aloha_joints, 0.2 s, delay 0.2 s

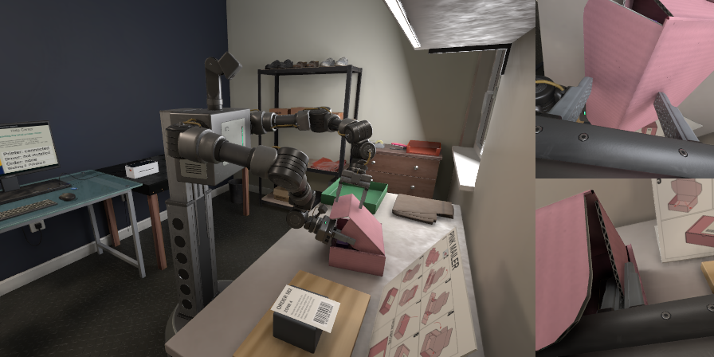R joints 85 7 -131 97 -54 -84 9, 640 -119 874, 96 -3 -27, -4 -100 -5, 2. L joints 97 3 -106 56 -68 33 60, 612 21 958, -15 -35 -93, 99 1 -16, 81. Torso joints 730. Base. Camera 641 -1008 1374, -32 90 -31, 94 34 0
[1.690, 0.061, -1.848, 0.974, -1.193, 0.580, 1.051, 0.74, 1.482, 0.116, -2.293, 1.700, -0.947, -1.473, 0.150, 0.02, 0.730, 0.000, 0.000, 0.000]

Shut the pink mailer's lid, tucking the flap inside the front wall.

[1.686, 0.062, -1.848, 0.981, -1.190, 0.576, 1.048, 0.74, 1.482, 0.135, -2.266, 1.732, -0.968, -1.468, 0.136, 0.18, 0.730, 0.000, 0.000, 0.000]
